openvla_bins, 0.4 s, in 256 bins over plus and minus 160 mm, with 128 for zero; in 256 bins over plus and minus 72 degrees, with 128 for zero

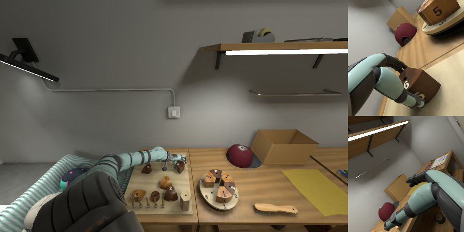R 426 434 159, -25 -45 86, 97 -19 18, 81, tips 13 -10 103, 18 89 104, 3 90 105. L 43 338 807, 28 79 54, -90 42 -15, 70, tips 13 2 105, 18 -80 105, 4 -80 105. Base. Head 46 28. Camera 1538, -1 -88 -48

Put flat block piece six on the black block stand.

128 128 128 128 128 128 255 128 128 128 128 128 128 128 128 128 128 130 129 128 128 128 206 128 126 128 128 131 128 128 131 128 128 128 128 128 128
